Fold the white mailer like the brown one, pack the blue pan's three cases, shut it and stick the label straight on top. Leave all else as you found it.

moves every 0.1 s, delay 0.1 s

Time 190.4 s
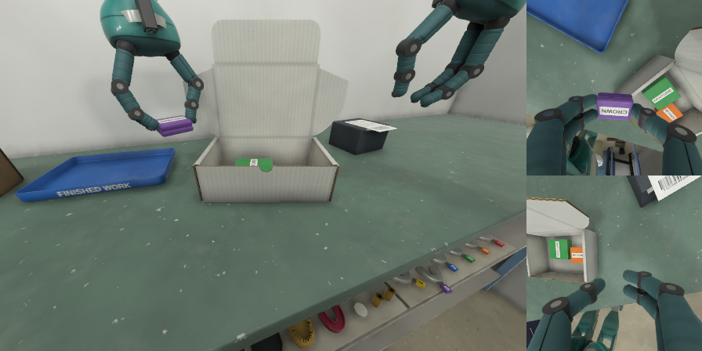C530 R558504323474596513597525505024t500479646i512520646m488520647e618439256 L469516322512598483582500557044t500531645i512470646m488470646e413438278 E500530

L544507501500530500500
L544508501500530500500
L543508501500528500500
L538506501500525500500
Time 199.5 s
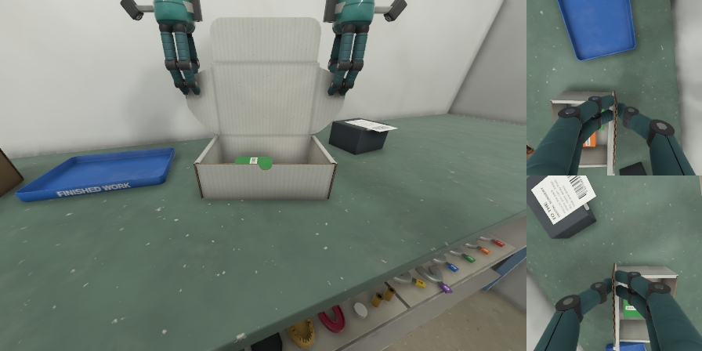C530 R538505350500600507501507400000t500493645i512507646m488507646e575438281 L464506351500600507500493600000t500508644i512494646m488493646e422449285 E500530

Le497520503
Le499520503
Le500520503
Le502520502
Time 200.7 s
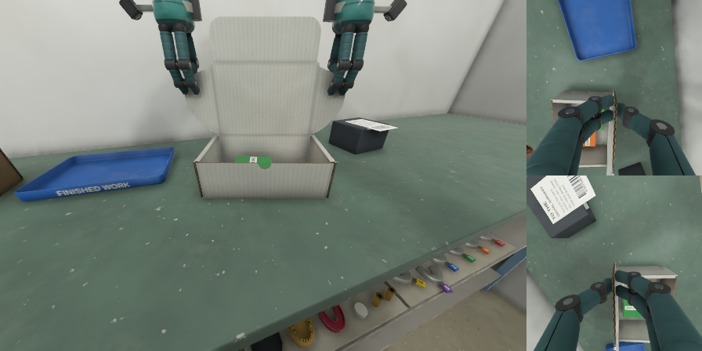C530 R538504350500600507501507400000t500493645i512507646m488507646e579448283 L464506350500600507500493600000t500508644i512494646m488493646e423463286 E500530

R501501500e503521503
Re502520503
Re500520502
Re499521502
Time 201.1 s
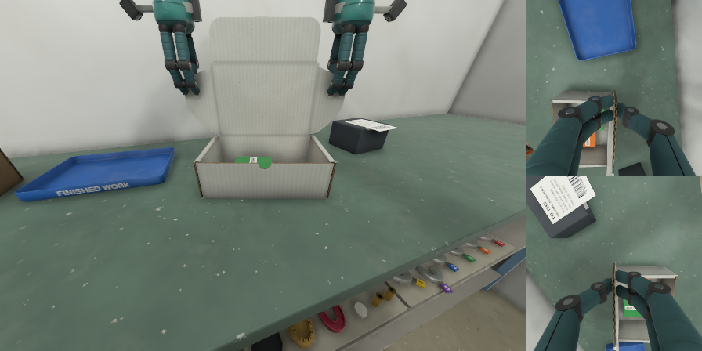C530 R538505350500600507501507400000t500493645i512507646m488507646e579457285 L464506350500600506500494600000t500508644i512494646m488493646e423463286 E500530

Re498520502
Re496521502
R501500499500502500500e497518501 L499500499500498500500
R500500492499515500500e503509499 L500499493499485500500
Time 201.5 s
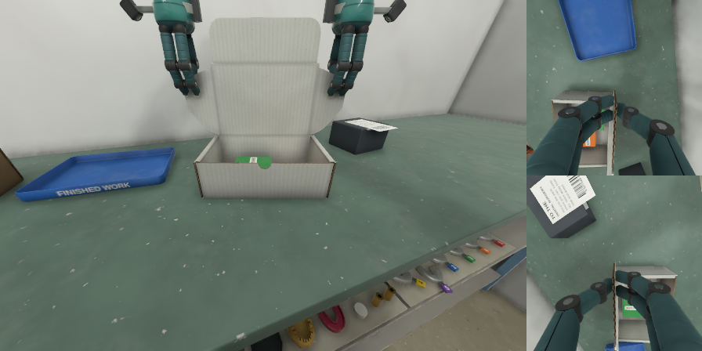C530 R538505350500600507500507400000t500493645i512507646m488507646e578465285 L464506350500600507499493600000t500508644i512494646m488493646e423463286 E500530

R499500485498529500500e508498498 L502500486498471499500e493498498
R498500484495535501500e504499499 L504499484495465498500
R495499486492535503500e497503501 L505499486492465496500
R493502488491535505500 L507502488491465494500i500512494m500517491
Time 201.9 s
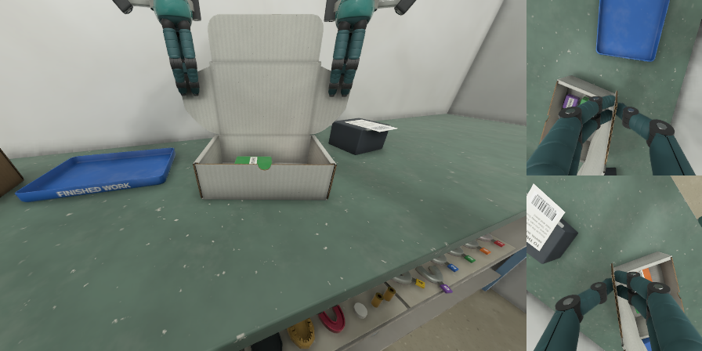C530 R538505344499600499455499411000t500493645i512506646m488508646e579466285 L465506344501600499454501589000t500508644i512495646m488492647e421463286 E500530

R491500489493535507500 L508501489492465493500
R490500488494535509500 L510500489494465492500
R489501489495535510500 L511501489495466490500
R487502490496535510500 L512501490497466489500
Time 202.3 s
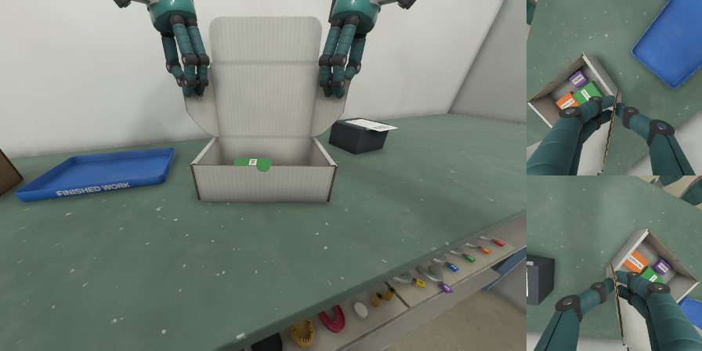C530 R534505339485599494417484446000t500493645i512507646m488507646e583470284 L469506339515599494417516554000t500508644i512494646m488493646e417466285 E500530

R487502491498534511500 L512502492498466488500
R487503492500534513500 L512502493501466487500
R487505491504532514500 L512504492504467486500
R490509487512524513500e533531479 L509508487512476488500e465527479
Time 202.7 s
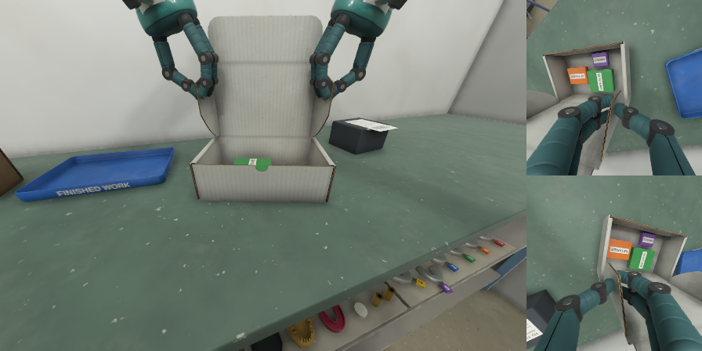C530 R528506336468594506406468491000t500494644i512508647m488507646e593478279 L475507336533594507406532509000t500507644i512493646m488492646e406473280 E500530

R493514482520516510500 L505513482520484490500t500484492i500515493e461530473
R497520478527507507500i500482491 L501519479528493494500e459529467
R500526476532498504500 L499525478532502497500
R502530478533492500500 L497527480533508501500
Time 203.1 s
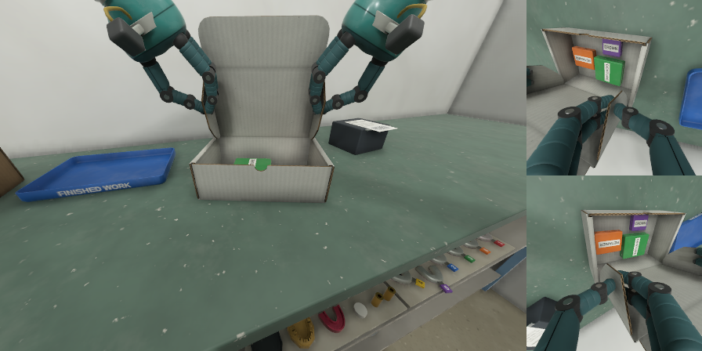C530 R527513328461581544409461489000t500494644i512508647m488508647e610492265 L476514328540580544409539511000t500507644i512493646m488492646e389486267 E500530

R503530482531490497500t500517491m500482491 L497527483531509503500
R502521489522492497500 L498517489521507503500
R501512495511495498500 L499508495511504502500
R500506498504498499500 L500502500505502501500e499509494
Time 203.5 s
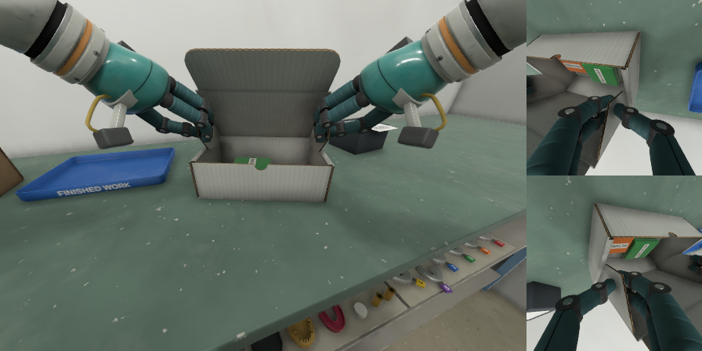C530 R528520323457564564410471469000t500494644i512509647m488508647e618501253 L475522323542564564409529531000t500507644i512493646m488492646e382494256 E500530

R500504499 L500502500
hold
R500502500500499499500
hold
hold
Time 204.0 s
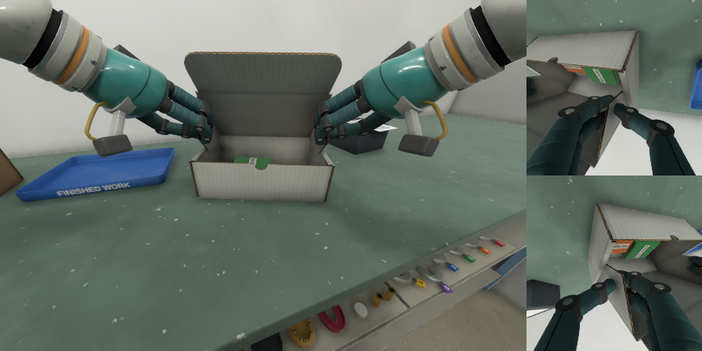C530 R528520323457563565410471468000t500494644i512509647m488508647e618502252 L475522323543564564410528532000t500507644i512492647m488492647e382496256 E500530

Lt500491496i500510496m500511495
Rt500516492i500480490 Lt500498499i500502499m500502499
Lt500501500i500499500m500499500
Lt500502500i500497500m500497500
Lt500503500i500497500m500497500
Lt500507500i500493499m500493499
Lt500509501i500493500m500493500
Lt500510501
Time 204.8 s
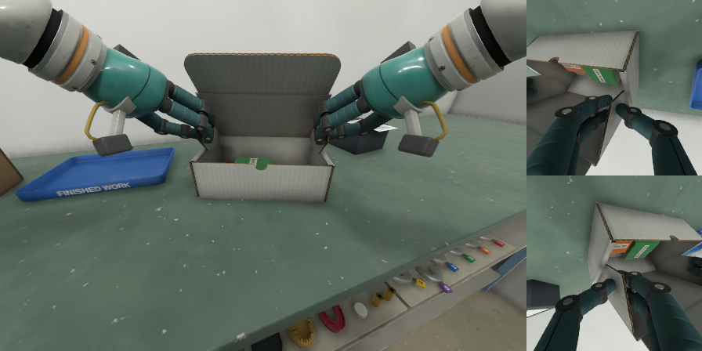C530 R528521322457563564410471468000t500494644i512509647m488508647e618502252 L475522323543564564410528532009t500513644i512487646m488487646e382496256 E500530

Lt500504501
Lm500499500
L499498499499502500500
L498491494497506498500
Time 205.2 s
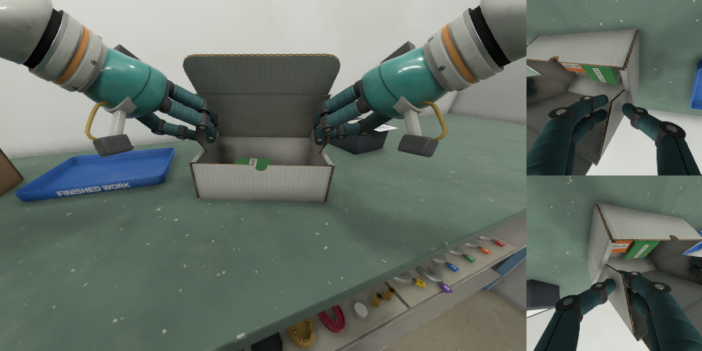C530 R528521322457563564410471468000t500494644i512509647m488508647e618502252 L475522323543564564410528533019t500519645i512483647m488483647e382496255 E500530

L496484490496509497500
L495481489495511497500
L494484490498513499500t500507500i500492500m500493500
L489491494506516503500t500515500i500484500m500485500
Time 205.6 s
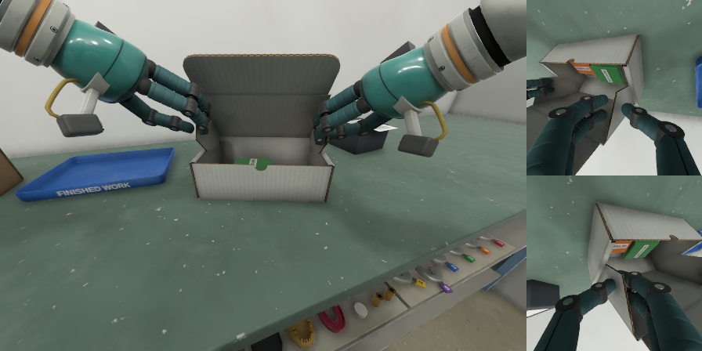C530 R528521322457563564410471468000t500494644i512509647m488508647e618502252 L473515319554565554416534543019t500519645i512483647m488483647e376487252 E500530

Rt500515493i500480489m500481490 L485498497513519506500t500523500i500477500m500477500e483481480
L484500498515520508500t500524500i500475500m500475500
L484501498516520508500
L484502498516521508500
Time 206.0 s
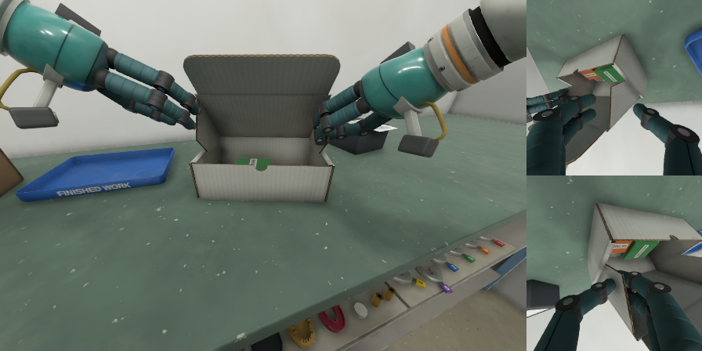C530 R528521322457563564410471468000t500494644i512509647m488508647e618502252 L467514317562561549429517569066t500542646i512459647m488459647e369479244 E500530

L484501499516521508500t500504500
L486499501516520508500
L489499504516520508500
L492498510516521508500
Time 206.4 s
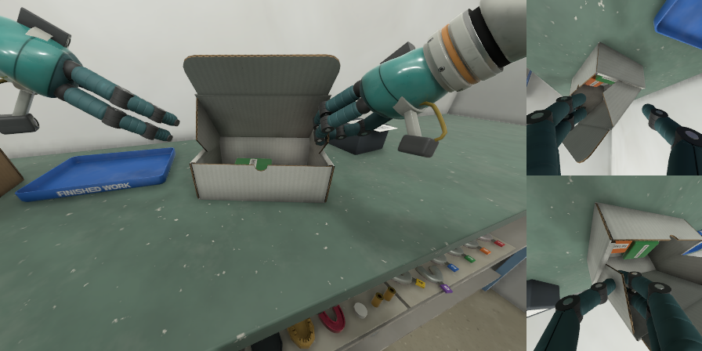C530 R528521322457563564410471468000t500494644i512509647m488508647e618502252 L461514317570557544452491587078t500548646i512453647m488453647e367476239 E500530

L495498514516521508500
L496497516516520508500
L497497515517520508500
L500498513517519508500
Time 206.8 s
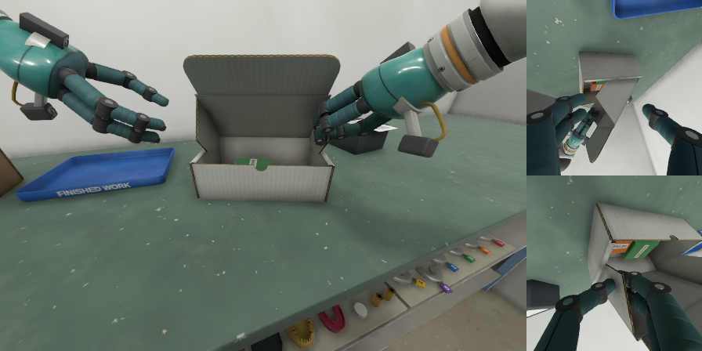C530 R528521322457563564410471468000t500494644i512509647m488508647e618502252 L458513323575556535482466592078t500549646i512453647m488453647e370483243 E500530

L505501510518517508500
L512504505521514509500
L518506501522512509500
L521506499522512508500
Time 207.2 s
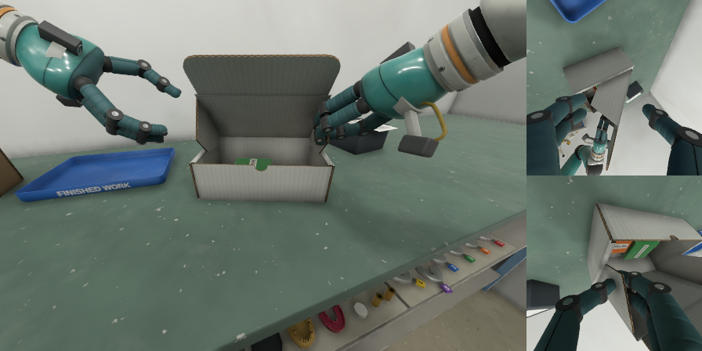C530 R528521322457563564410471468000t500494644i512509647m488508647e618502252 L462514326577555533509440579078t500549646i512453647m488453647e373487247 E500530

L521505500522512508500
L521504501523511508500
L521504502519509507500
Rt500514494i500479489m500480490 L520505506510505504500
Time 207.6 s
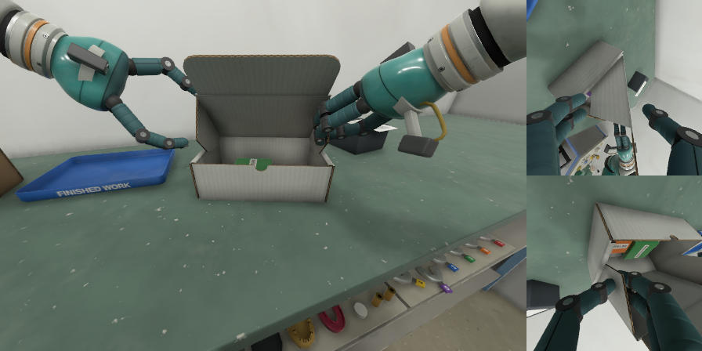C530 R528521322457563564410471468000t500494644i512509647m488508647e618502252 L471516326576552538529420553078t500549646i512453647m488453647e376491250 E500530

L516507509
L509509507
Rt500509497i500487494m500488495 L503508503
Rt500502499i500498499m500498499 L500505501
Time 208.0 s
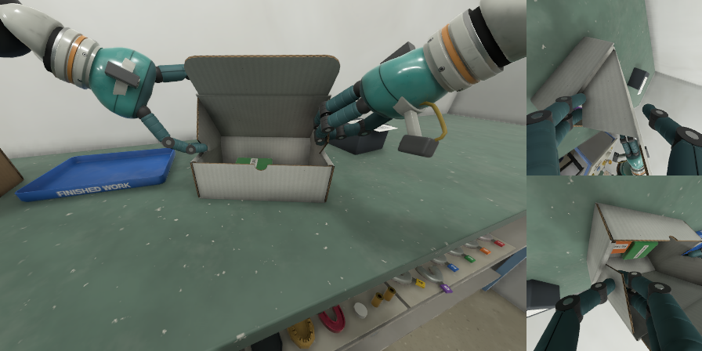C530 R528521322457563564410471468000t500494644i512508647m488508647e618502252 L477519329576552538532418547079t500549646i512454647m488452647e379494253 E500530

Rt500499500i500501500m500501500
Rt500497500i500502500m500502500 Li500496500
Rt500496500i500503499m500503499
Rt500493500i500506499m500506499 Li500495500
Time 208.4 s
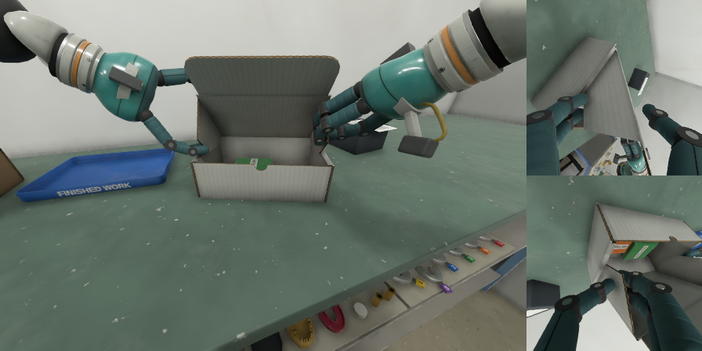C530 R528521322457564564410472468002t500492644i512511648m488510647e618502252 L476519329576552538532418548077t500549646i512456646m488452647e379494254 E500530

Rt500490500i500507499m500507499 Li500494500
R500500501t500491501i500505500 Li500493500
Rt500495501m500503500
Rt500499501 Li500492500
